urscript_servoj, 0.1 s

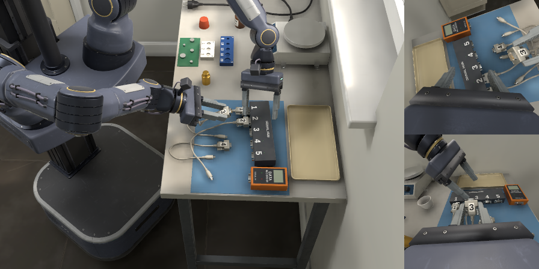R joints -9 73 32 110 11 -53 123, 480 178 100, 68 60 -42, 66 -75 0, 30. L joints 14 42 -8 91 34 36 55, 561 255 83, 32 -46 -83, -94 -29 -20, 78. Torso joints 498. Base. Camera 1016 -515 1189, -39 44 -81, 78 63 -3
servoj([-0.1488, 1.2787, 0.5617, 1.9214, 0.1890, -0.9276, 2.1456]) # right
rq_move(185) # right
servoj([0.2488, 0.7403, -0.1326, 1.5931, 0.5927, 0.6284, 0.9682]) # left
rq_move(75) # left
set_torso([0.498])
set_base([0.000, 0.000, 0.0000])

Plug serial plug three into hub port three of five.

servoj([-0.1826, 1.2763, 0.5599, 1.9122, 0.2603, -0.9478, 2.1279]) # right
rq_move(207) # right
servoj([0.2517, 0.7694, -0.1509, 1.6135, 0.7045, 0.5586, 1.1246]) # left
set_base([0.000, 0.000, -0.0003])
